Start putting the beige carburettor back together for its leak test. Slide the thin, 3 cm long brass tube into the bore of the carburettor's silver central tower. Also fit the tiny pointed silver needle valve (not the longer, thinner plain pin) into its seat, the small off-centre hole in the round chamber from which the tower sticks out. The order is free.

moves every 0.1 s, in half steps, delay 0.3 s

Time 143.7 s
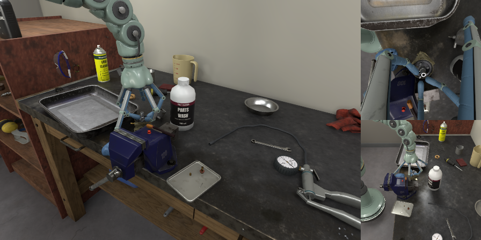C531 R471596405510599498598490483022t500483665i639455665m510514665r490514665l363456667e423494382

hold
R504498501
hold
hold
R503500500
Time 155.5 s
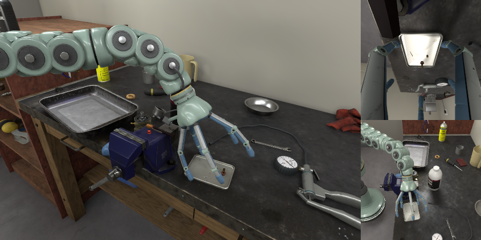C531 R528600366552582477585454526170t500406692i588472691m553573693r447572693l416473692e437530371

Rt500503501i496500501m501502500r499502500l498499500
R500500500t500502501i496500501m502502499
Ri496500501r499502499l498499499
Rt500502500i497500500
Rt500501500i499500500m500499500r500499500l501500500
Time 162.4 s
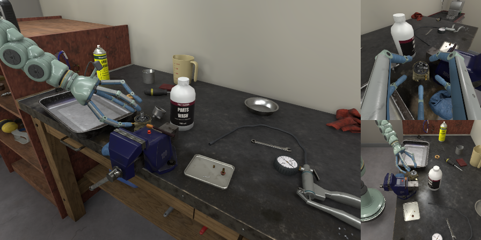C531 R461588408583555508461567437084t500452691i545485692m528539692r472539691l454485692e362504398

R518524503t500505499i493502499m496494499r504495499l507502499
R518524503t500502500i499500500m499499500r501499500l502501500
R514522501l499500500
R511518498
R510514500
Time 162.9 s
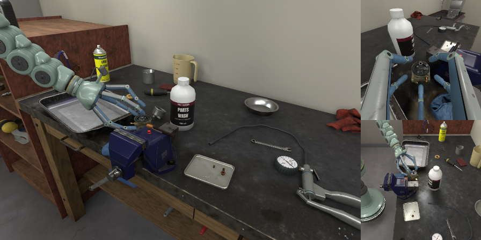C531 R464593409583555508461567437076t500455691i542487691m526536691r474536691l458486691e367507399

R509510502
R506506502
R503504502
R502502501
hold
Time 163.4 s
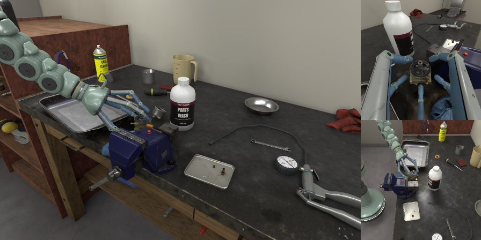C531 R467597408583555507461567437080t500454691i544486692m527537692r473537691l456486691e372510399

hold
Rt500503500i497501500m498498500r502498500l503501500
Rt500505500i495502500m497496500r503496500l505502500
Rt500505500m497496500
Rt500505500i495502500m497496500r503496500l505502500
Rt500505500i495502500m497496500r503496500l505502500
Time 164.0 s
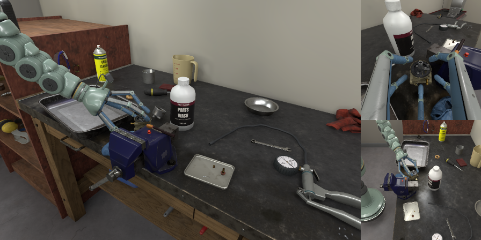C531 R467597409583555508461567437077t500456691i542486692m526536692r474536691l458486691e373511398

Rt500505500i495502500m497496500r503496500l505502500
Rt500505500i495502500m497496500r503496500l505502500
Rt500501500i495502500m497496500r503496500l505502500
Rt500499500i500500499m497496500r503496500l505502500
Rm497496500r503496500l501500500
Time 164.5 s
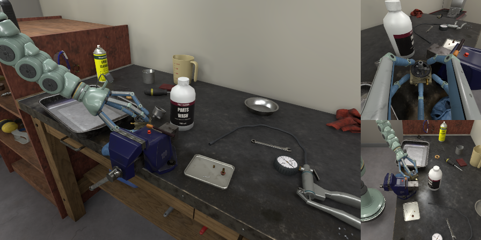C531 R467597409583555508461567437060t500464692i535489692m521529692r479529691l466489691e372511398

Rm497495500r503496500
Rm500499500r503496500
Rt500504499i496501500m496495498r503496499l506502499
Rt500513497i485505496m489485494r510487495l517506495
Rt500520494i474509492m483476490r516478490l527509490
Rt500520494i471509490m481473488r518475488l530510488
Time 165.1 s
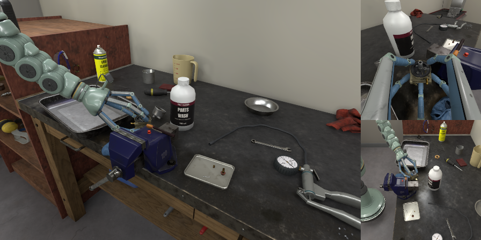C531 R467597409583555508461567437054t500463692i535489691m519526692r482524692l468490692e372511398

Rl529509489
Rt500519494i473509491l528509490
Rr519475488l527509490
hold
hold
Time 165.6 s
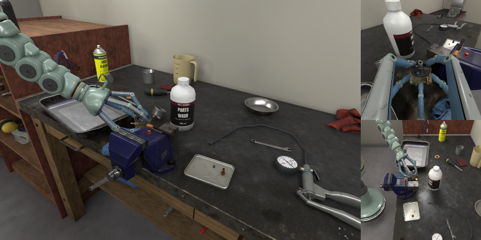C531 R467597409583555508461567437050t500468690i532489691m519525691r483524692l471491691e373511398

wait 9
R500494500
R500486500
R500474500i474510491r520475488l526510491e499478502
R499464502i474510491r520474488l526510491
R500460507507506500500i474510491r520474488l526510491
R500460513514512501500i474510491r520474487l526510490
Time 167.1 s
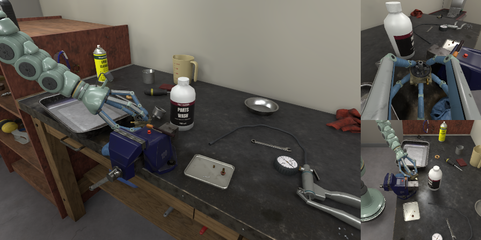C531 R467596409583555508461567437050t500468690i532490691m518525691r483524692l472491691e372510398

R502470524522518501500i474510491r520475487l526510490
R503478535532526501500i474510491r520475488l526510491
R505484544539532502500i474510491r520475488l526510491
R503488550542534504500i474510491r520475488l526510491
R502490547542536507500i474511491r520475487l526510490
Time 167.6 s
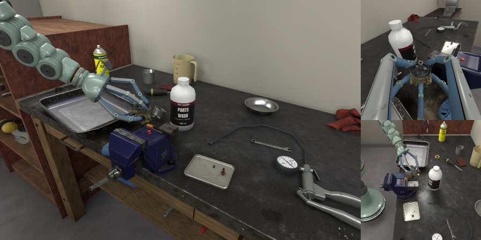C531 R468587412583555506455574450050t500468690i532490691m518525691r483524692l472491691e373501399

R502490547544536508500i474511491r520475487l526510490
R504488548544536508500i474511491m480474489r520475488l526510491
R504490548543536510500i474511491m480474489r520475488l526510491
R502492547542534514500i474511491m480474489r520475487l525510491
R502494547542534517500i474511491m480474489r520475487l525511491
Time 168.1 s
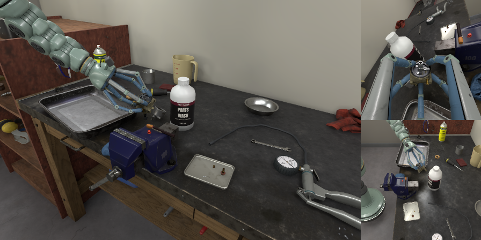C531 R469584424581559500441581498050t500468690i532490691m518525691r483524692l472491691e381496403

R503494545541534519500i474511491m480474489r521475487l525511491
R505494546541534519500i474511490m480474488r521475487l525511490
R505498546541532521500i474511491m480474489r521475487l525511491
R503502545540532523500i474511491m480474489r521475487l525511491
R506504545539530525500i474511491m480474489r521475487l525511491
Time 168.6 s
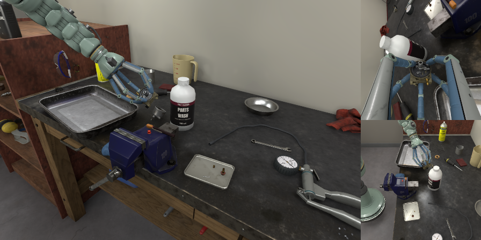C531 R469583436571570499438563546050t500468690i532490691m518525691r483524692l472491691e388493406

R506506545539530527500i474511491m480474489r521475487l525511491
R507508543538530529500i474512491m480474489r521475487l525511491
R508512546540528530500i474512491m480474489r521475487l525511491
R508514549541526531500i474512491m480474489r521475487l525511491
R509516547540526533500i474512491m480474489r521475487l525511491
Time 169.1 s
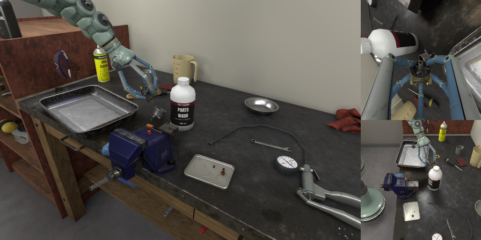C531 R469585449553584508446526580050t500468690i532490691m518525691r483524692l472491691e395495407

R508522549540524533500i474512491m480475489r521475487l525511491
R507524550539520532500i474512491m480475489r521475487l525511491
R507526540535516527500i474512491m480475489r521475487l525511491
R504534531527510521500i474512491m480475489r521475487l525511491
R503538522519506512500i474512491m480475489r521475487l525512491
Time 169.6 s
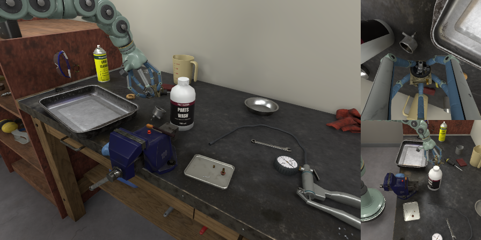C531 R470591465529590532468477592050t500468690i532490691m518525691r483524692l472491691e409510404

R500544513511504506500i474512491m480475489r521475487l525512491
R500540507506502502500i474512491m480475489r521475487l525512491
R500532503i474512491m480475489r522475487l525512491
R502522501503500500500i474513491m479475489r522475487l525512491
R500516500i474513491m479475489r522475487l524512491
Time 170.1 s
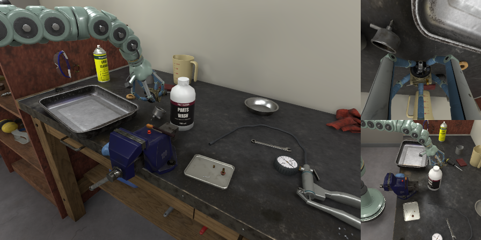C531 R470601471522587544477461589050t500468690i532490691m518525691r483524692l472491691e415522402

R500508497i474513490m479475488r522475486l524512491
R500506497i474513490m479475488r522475486l524512491
Ri474513490m479475488r522475486l524512491
Ri474513490m479475488r521476487l524512491
Ri474513490m479475488r521476487l524512491
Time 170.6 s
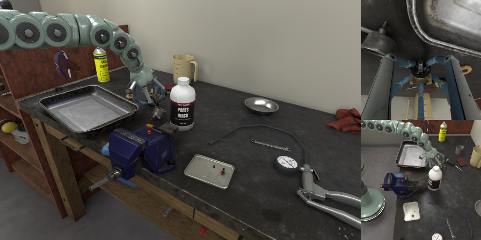C531 R470605471522587545477460589050t500468690i532490691m518525691r483524692l472491691e415524402

Ri474513491m479475489r522475487l524512492
Ri474513490m479475488r522475486l524512491
Ri474513490m479475488r522475486l524512491
R498500499i474513490m479475489r522476487l524512491
R500502500t500509498i487507496m489487496r511487495l512506497
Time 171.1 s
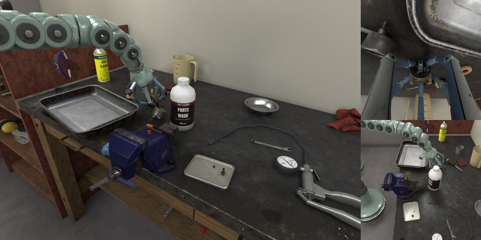C531 R470605471522587545477460589050t500468690i532490691m518525691r483524692l472491691e415524402

Rt500499500i500500501m500500501r500500501l500500501
Ri501500500m501501500r499501500l499500500
Rt500498500i501500500r499502500l499500500
Rt500498500i501500499m501502499r499502499l499500499
Rt500497500i502499500m502502500r498502500l498499499
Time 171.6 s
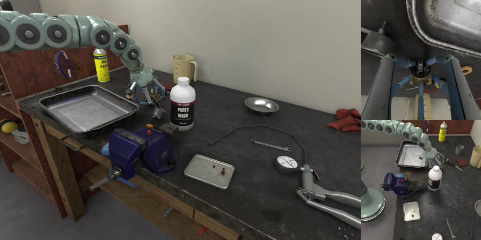C531 R470605471522587545477460589051t500467690i534489692m519526692r482524692l470490692e415524402

Rt500491501i508497500m506508500r493510500l489497499
Rt500490501i511497500m506508500r493510500l486496499
Rt500494501l490497500
Rt500498500i501500500l498499500
Rm501501500
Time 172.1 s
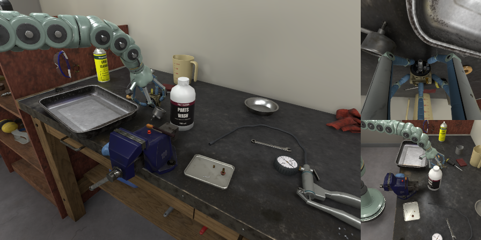C531 R470605471522587545477460589071t500457691i542486691m524534691r476534692l459487691e415524402

hold
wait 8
R498496496
R498492493
R496486492
R496478492
